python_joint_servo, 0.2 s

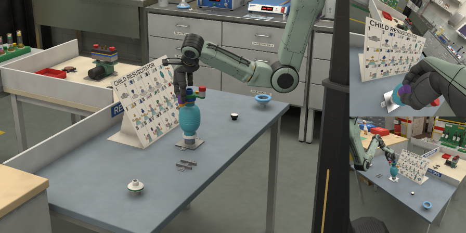R joints -46 6 110 -38 -105 66, 474 238 234, 0 0 -100, 83 -56 0, 19, tips 19 37 148, 31 75 150, 8 75 150, -14 52 67. Torso joints 771. Base. Camera -982 1617 994, 68 -62 -39, -68 -73 -2
arm.servo_j([-0.803, 0.106, 1.926, -0.662, -1.831, 1.152])
arm.gripper.move(0.019)
arm.move_thumb(0.019, 0.037, 0.148)
arm.move_index(0.031, 0.075, 0.150)
arm.move_middle(0.008, 0.075, 0.150)
arm.move_ring(-0.014, 0.052, 0.067)
torso.move(0.771)
base.move(0.000, 0.000, 0.000)

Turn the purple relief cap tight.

arm.servo_j([-0.803, 0.108, 1.924, -0.660, -1.832, 1.151])
arm.gripper.move(0.022)
arm.move_thumb(0.019, 0.036, 0.148)
arm.move_index(0.031, 0.076, 0.150)
arm.move_middle(0.008, 0.076, 0.150)
arm.move_ring(-0.014, 0.052, 0.068)
